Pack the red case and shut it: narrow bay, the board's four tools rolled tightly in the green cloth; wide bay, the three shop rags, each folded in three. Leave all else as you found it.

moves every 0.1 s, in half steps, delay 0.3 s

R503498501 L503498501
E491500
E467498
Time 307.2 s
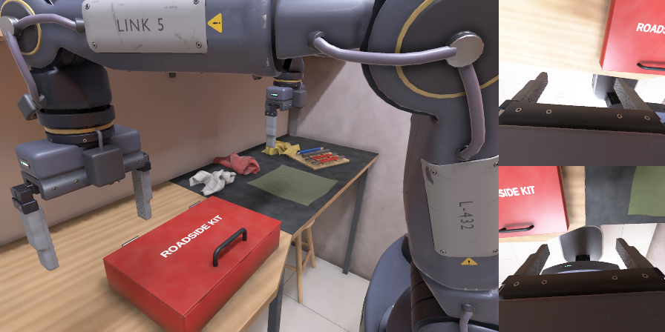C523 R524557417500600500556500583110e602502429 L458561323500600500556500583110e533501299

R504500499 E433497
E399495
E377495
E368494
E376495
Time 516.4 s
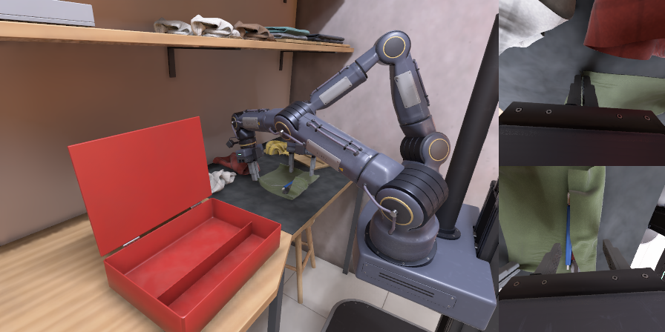C523 R554611492502600498590497457063e611501482 L512622498524595481563499577002e535550442

R506494498493464497496
R506494498494464499500
R505494497494464499496
R506494498493464497500
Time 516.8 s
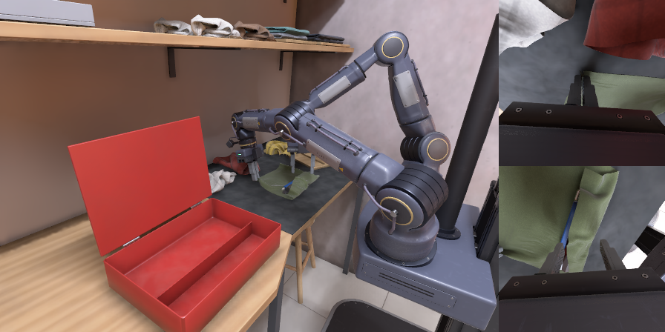C523 R555610491506600494598493482055e611502485 L512622498524595481563499577002e535550442

R504494499493464497496
R506494498492464498500
R505494497493464500497
R505494497493464500500
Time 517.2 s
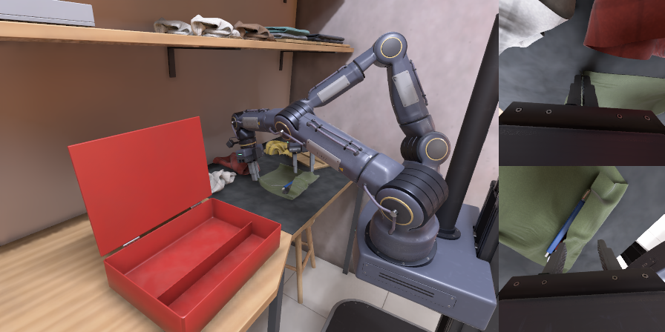C523 R555609491509599492599491509047e612502489 L512622498524595481563499577002e535550442

R505494497493464500497
R506494498492464498500
R506494498490464499497
R506494498490464499500
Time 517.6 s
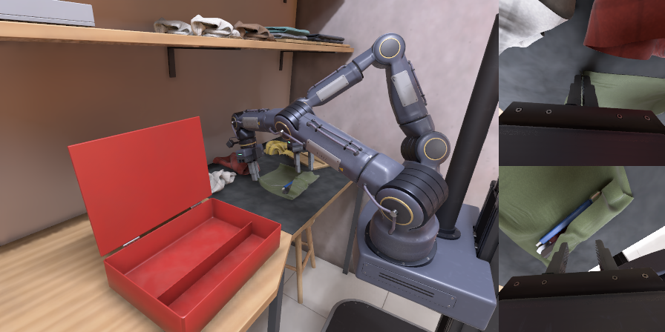C523 R556608491512599490593492535041e612503492 L512622498524595481563500577002e535550442

R506494498491466501497
R505494497491466501500
R507494496491464501496
R505496497491470501500
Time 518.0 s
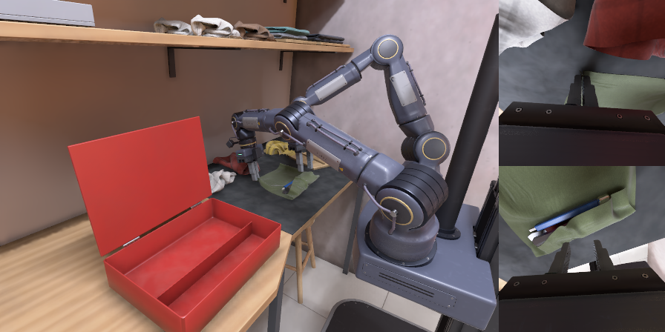C523 R557607491516598486581495559035e612504495 L512622498524595481563500577002e535550442

R503496498496484501500
hold
R502498499500500500500
hold
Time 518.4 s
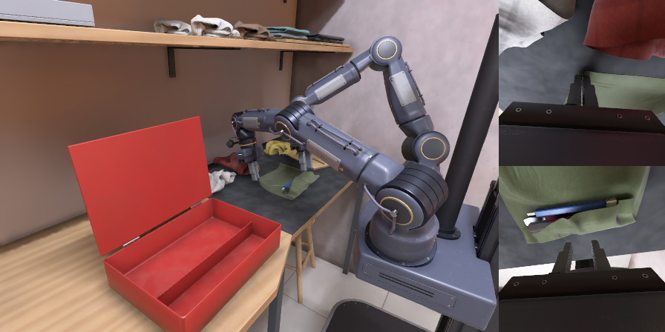C523 R558606491518597484565500576031e613505497 L512622498524595481563500577002e535550442

hold
R497510499498500497500
R491522501496500493500
R489528502494500492500
